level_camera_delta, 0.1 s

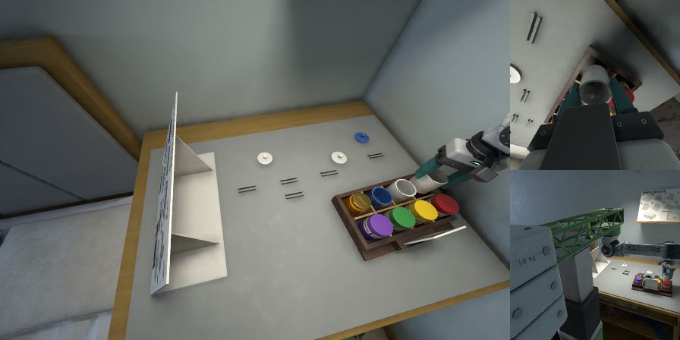R 509 424 239, -1 100 0, 87 1 -49, 55. Base. Head -12 58. Camera 536, 0 85 53, 100 0 0

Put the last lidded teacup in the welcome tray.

R500522500500500500487
